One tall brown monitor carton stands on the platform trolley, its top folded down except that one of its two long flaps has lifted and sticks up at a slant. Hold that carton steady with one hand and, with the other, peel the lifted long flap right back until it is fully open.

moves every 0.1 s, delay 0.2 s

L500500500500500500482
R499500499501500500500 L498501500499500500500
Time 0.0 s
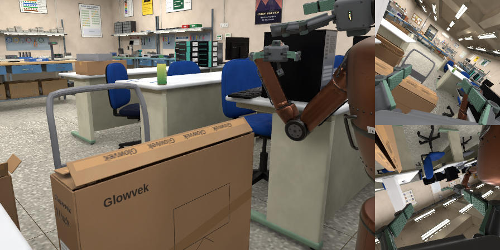C515 R577511525469507405595500469138e624588574 L559486434434507575569464563138e629516310

R496501498503499501500 L495503501498500499464
R490503495507497502500 L488506503495501498500
R484506493512495504500 L480510505492501497460
R481508491514495505500 L475513505490501496466
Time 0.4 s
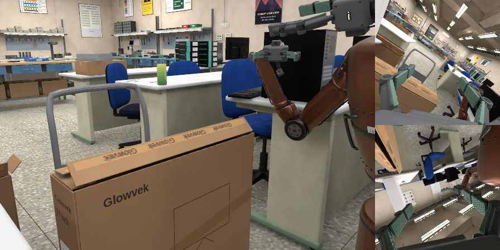C515 R576511524469508405595501469138e623587574 L558487435434508575568464564122e629515310

R481507492513496505500e487479518 L476513505490501496500
R484507493512496504500e494480521 L479512504491501496500e506446507
R485506494511497504500e496480521 L480509501493500497500e499464506
R485507494511496504500 L480509501493500497483e479496507
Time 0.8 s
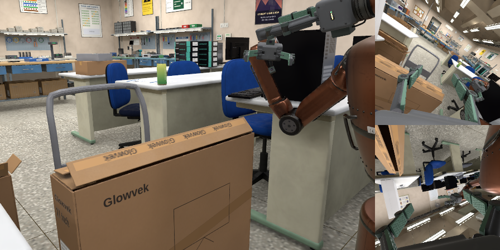C515 R570513522474520406596509475138e618582577 L551491436436519575568468566086e628503311

R481508493513496504500e487477515 L476513503491500497500e454526509
R476510491516494505500e487469521 L471517508489501495468e438536516
R471513491519493506500e484462524 L466521512486502495500
R469515491522493508500e482456525 L464523513484502494466
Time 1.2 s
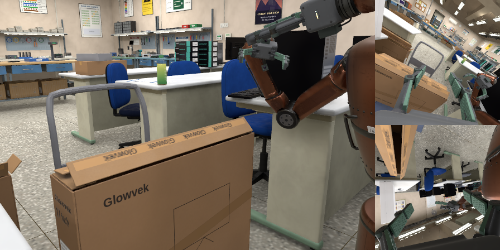C515 R565515519477531408597517482138e615576583 L544494437437527573567471569069e624498312

R503499501499500500500 L510494500502500502500
R501501501
hold
R503500501 L517491499
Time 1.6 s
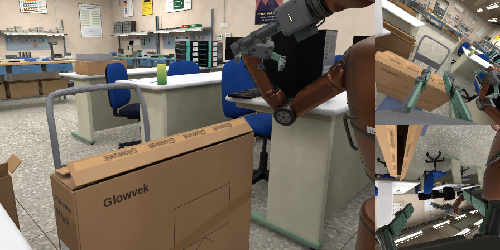C515 R562516518479534408597518484138e613572585 L536499438439537570567475570033e606506318

hold
R502498500500500500500e497501497 L503498501501500500500
R502498500e492502492
Re488504488 L502498500
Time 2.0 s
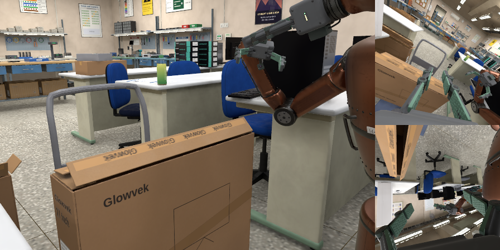C515 R563516518479534408597518484138e613573585 L541496438438531572567473569030e616502314

Re488505487
hold
L501499498
hold
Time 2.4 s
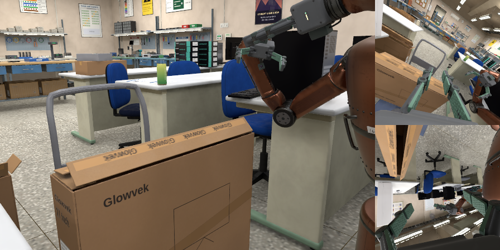C515 R563516518479533408597518484138e611574582 L541496438438530572567473569030e616502314

hold
R498500496e501498503 L497502501499500499470
R495499491e502496506 L492504502497501499500
R489500483502500501500e499490509 L482509504493501497500
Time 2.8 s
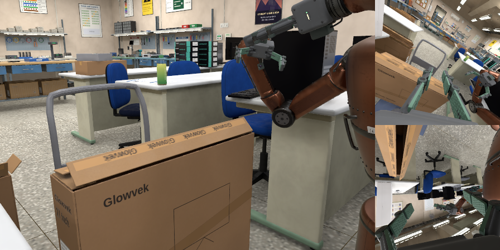C515 R563516518479534408597518484138e609574581 L542496437438530572567473569030e617502314

R482501474504499502500e490486505 L474513506490501496500
R475503467508497503500e477480500 L468517508487501495500
R470504464512495505500e465473495 L465520509485502494500
R466506464517494506500e459466493 L463522510485502494500
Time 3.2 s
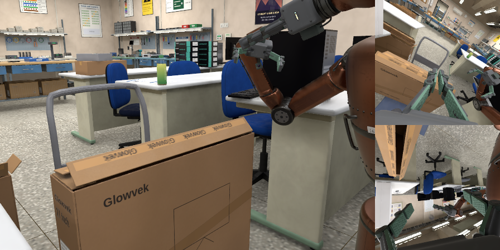C515 R559516512479536409597520486138e609571583 L536499438439538570566475571002e610504317

R464509466520493507500e456461492 L464523511484502494500
R462512471522493508500e460456495 L465524512484501494500
R460517478523493508500e468452501 L465524513484501494500
R458522488523493509500e475455503 L466525514484501494500
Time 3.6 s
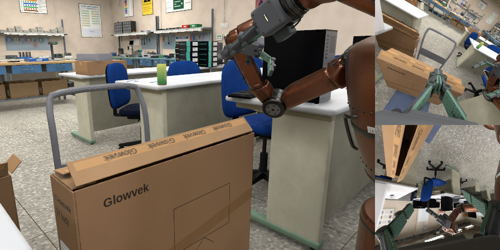C515 R549518501483550415596527497138e597562581 L524506441444553564567483572000e595507325

R459526499523492509500e480460503 L467525514484501494500
R463530511523492509500e489463510 L468527515484501494500
R468533521523492508500e496466513 L469528516485501494500
R476534530523493508500e504468519 L471528518485501494500
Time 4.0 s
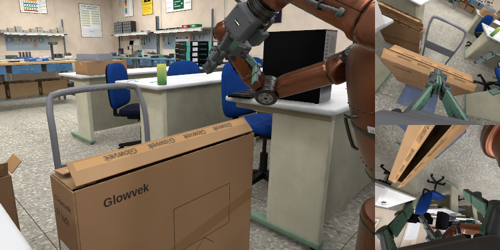C515 R536525496485569429593535513138e587548581 L513514446450567555567491574000e581506337

R482534536523493508500e510468523 L472528519485501495500
R488534539523493509500e513473523 L473529520484501495500
R492534541523492508500 L473530520484501495500
R498533541523492508500 L475530521484501494500
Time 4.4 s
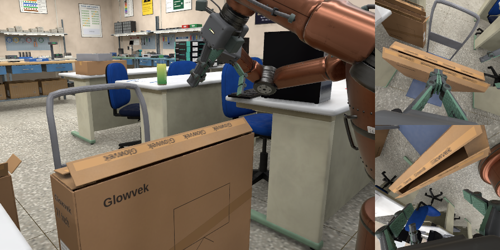C515 R528536505483583447588537530138e587537585 L503523451456578543568498573000e571505350

R502532542523492508500 L477530521484501494500
R507532542523492508500 L478531522484501494500
R510532541523492508500 L479531523485502495500
R512530538523492508500 L481529522485502495500
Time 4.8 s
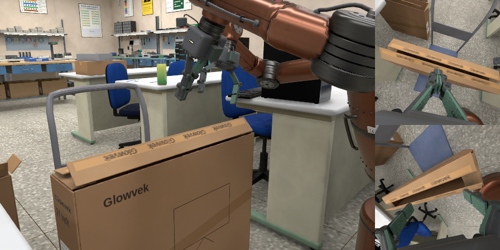C515 R526547518479592467581535547138e591532592 L495533458462588529569506572000e562503365

R514527534523492508500 L484527521487501496500
R514522529522493507500 L487523518488501496500
R513517523520493506500 L490519515491500497500
R510512516515495504500 L492514510493500498500
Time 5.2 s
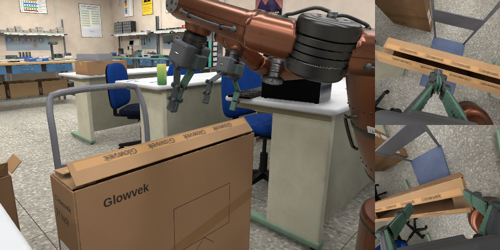C515 R530556530472595488573529562138e598529598 L489542465469594516571512569000e557502382

R507508511511496503500 L495509507496500499500
R504505506
hold
L500500500
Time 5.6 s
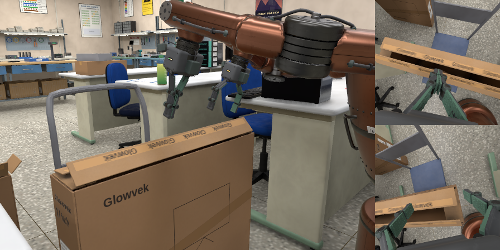C515 R533561535467594502568522570138e602526601 L486547468472596509572515568000e555501393

hold
hold
R499511499 L499504501
R498523498 L497509501
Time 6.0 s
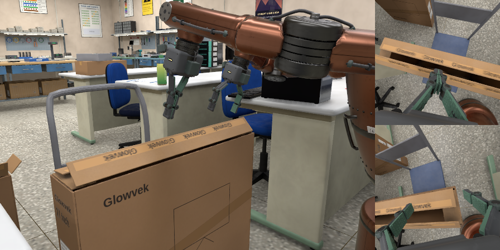C515 R533561536467594504567521571138e602526601 L486547468471595508572516568000e555501394

R497536497 L494520503
R496541497 L492529503
R497539497e505521498 L490535504
R498535498 L489537504
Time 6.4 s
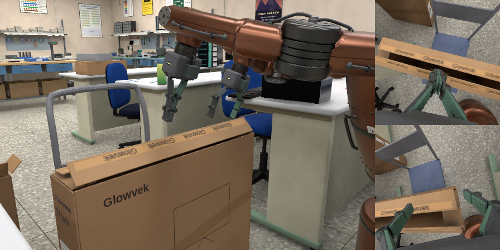C515 R532568535467594504567521571138e603528601 L485551469471595508572515568000e555503394

R498525498 L490534504
R499517499500500501486 L492530504
L494522503
L496514502
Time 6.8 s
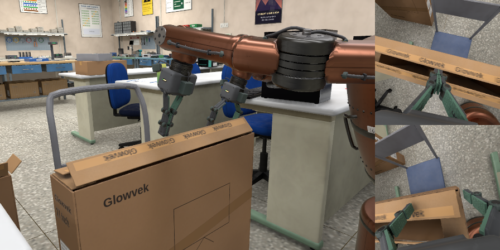C515 R531579535467594504567521571138e604534601 L482562470472596508572515568000e555508397

L498508501
hold
R501506501
hold
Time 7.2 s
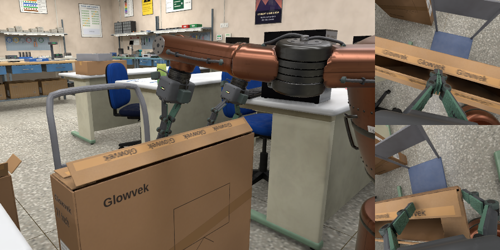C515 R531579534465594502567524571131e605535601 L480567471471595508572516568000e555511399

hold
hold
R500507500502500497493
R500507500502500497504
hold
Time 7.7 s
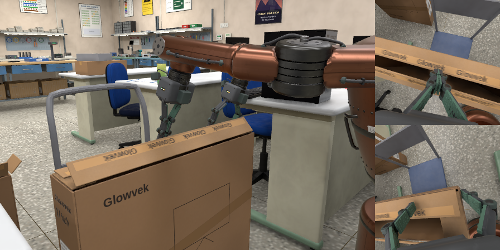C515 R531579535465593502567524571128e606535601 L480567471471595508572516568000e554511399

hold
L501497498
L503493496
L507488492500501501500
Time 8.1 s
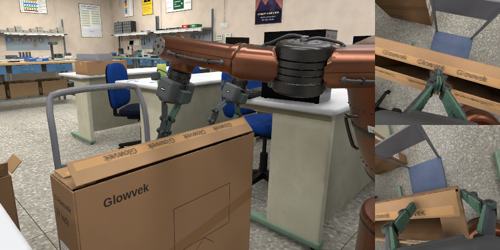C515 R531579535465594501567524571128e606535602 L480567471471595508572516568000e554511398

L512485487501501501500
L517485481
L521487476502500501500
L524493473502500501500
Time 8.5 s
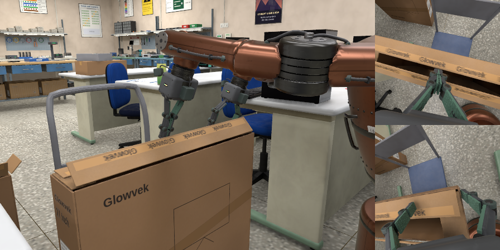C515 R531579535465594501567524571128e606535602 L483563468470595509572516567000e555510395

L525498471
L524504473502501501500
L522508475
L519513479502501501500
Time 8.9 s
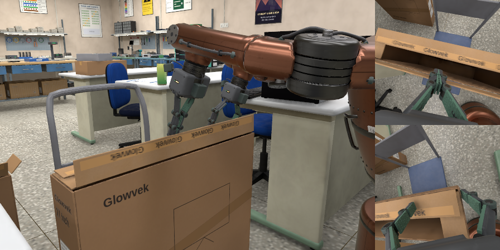C515 R531579535465594501567524571128e606535602 L490561460468594511572516568000e557510381

L516516482502500501500
L513518486
L509519489501500501500
L506518492
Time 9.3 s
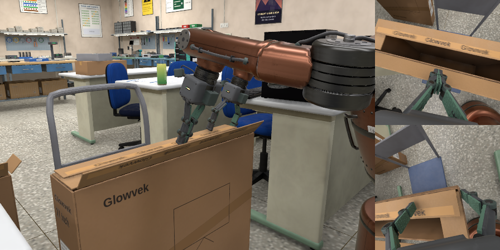C515 R531579535465594501567524571128e606535602 L497565453467593514572516567000e560512370

L504515495501501501500
L502512497
L501508498
hold
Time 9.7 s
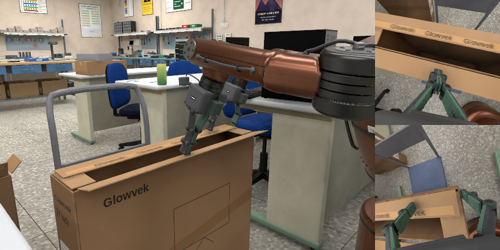C515 R531579535465594501567524571128e606535602 L499570451465593515572516567000e562515365

L500503499
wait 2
R500506500503500498510 L501499499500500499520
R500505501 L503495499500500499540
R501501501 L507486497
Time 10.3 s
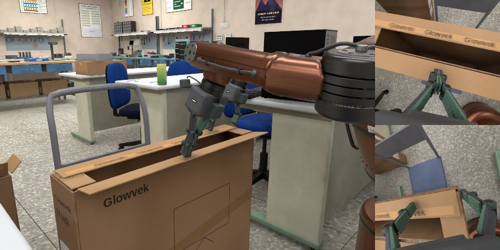C515 R531579535465594501567524571128e606535602 L499571451465592515572516567000e563516364

R502494502 L511476497500500500540
R504482502 L515464496500500500540
R505472502 L517458495500500500540
R504461501 L518456494499500500540
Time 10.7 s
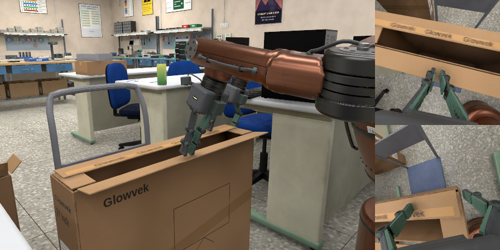C515 R531579535466594503567522571138e605535601 L501568450466593515572516567019e563514363

R504454498 L519454494499500500540
R503448495 L519454493500500500540
R502447492e484467495 L519455494500500499540
R501449490e485458496 L517460494500500499540
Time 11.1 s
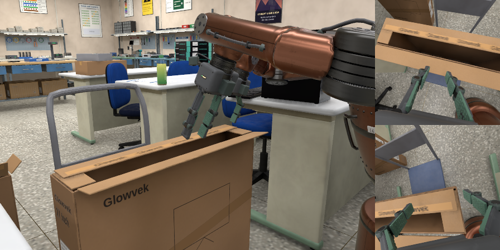C515 R533569535466594504567521571138e603529601 L506554448465593515572516567055e564507360

R500456490e487459495 L514466495500500499540
R499466492e491468496 L511476496500500500540
R499477494e494477496 L507483498500500500540
R500487497 L504491499500500500538
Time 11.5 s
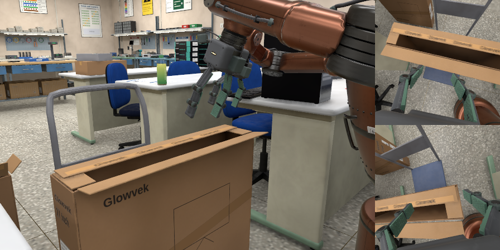C515 R533553533466594504567521571138e599518600 L512541447466593515572516567091e566501359

R500494499
hold
hold
hold
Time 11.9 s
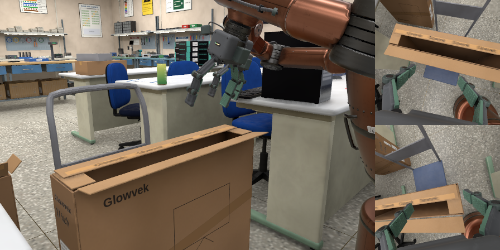C515 R533547531467594504567521571138e597512599 L513537446466593515572516567126e566499358

hold
hold
hold
hold
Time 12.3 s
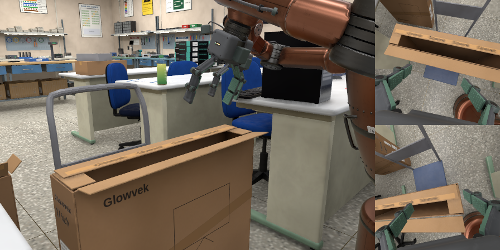C515 R533547531467594504567521571138e597512599 L513537446466593515572516567138e566499358

hold
hold
hold
hold
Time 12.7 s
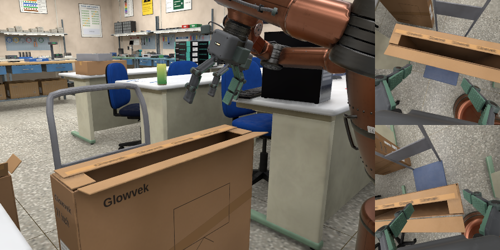C515 R533547531467594504567521571138e597512599 L513537446466593515572516567138e566499358

hold
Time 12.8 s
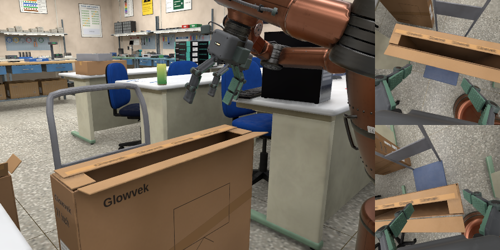C515 R533547531467594504567521571138e597512599 L513537446466593515572516567138e566499358

hold
hold
hold
hold
hold
hold
hold
hold
hold
hold
hold
hold
hold
hold
hold
hold
hold
hold
hold
hold
hold
hold
hold
hold
hold
hold
hold
hold
L501499500
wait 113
done
